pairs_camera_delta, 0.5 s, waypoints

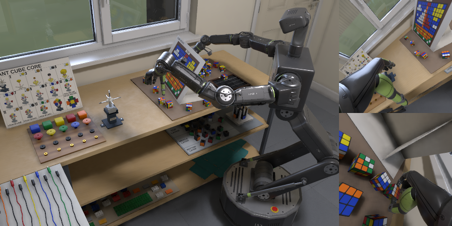R 132 -352 2324, -19 59 79, -88 25 -40, 18, tips 17 23 107, 17 70 109, 6 43 74, -10 40 66, -21 39 59. L -58 -126 1581, -3 81 59, 48 53 -70, 96, tips 15 12 123, 21 -106 124, 4 -106 125, -13 -107 122, -28 -104 102. Base. Camera 1086, 3 -82 -58

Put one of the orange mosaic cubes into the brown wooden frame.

R: position x=+3 y=-32 z=-25 grip=-15 thumb thumb_x=+0 thumb_y=+9 thumb_z=-4 index index_x=+2 index_y=-12 index_z=-5 middle middle_x=+0 middle_y=+0 middle_z=-6 ring ring_x=+0 ring_y=+0 ring_z=-6 little little_x=+1 little_y=+1 little_z=-5 | L: position x=+0 y=+0 z=+0 | base forward=+0 left=+0 turn_left=+0.0
